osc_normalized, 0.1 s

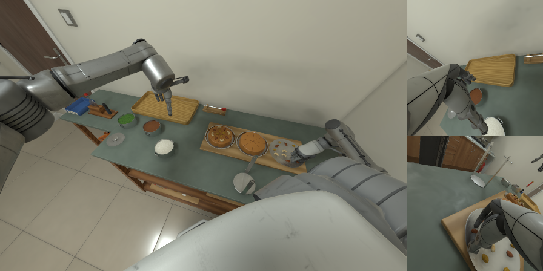R 204 -668 818, 0 2 -100, 34 94 2, 7, tips 17 34 122, 19 67 123, 6 47 80, -10 43 71. L 663 -121 1090, 0 0 -100, -100 0 0, 104, tips 9 10 133, 25 -112 135, 7 -113 135, -11 -113 131. Base. Camera 122 -37 1505, 56 -29 -78, -46 -89 0

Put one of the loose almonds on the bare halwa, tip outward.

[0.002, -0.001, 0.005, 0.000, 0.000, 0.000, 0.86, 0.000, 0.010, 0.000, 0.005, -0.009, 0.000, 0.000, 0.000, 0.000, 0.000, 0.000, 0.000, 0.000, 0.000, 0.000, 0.000, 0.000, 0.000, -1.00, 0.000, 0.000, 0.000, 0.000, 0.000, 0.000, 0.000, 0.000, 0.000, 0.000, 0.000, 0.000, 0.000, 0.000, 0.000]
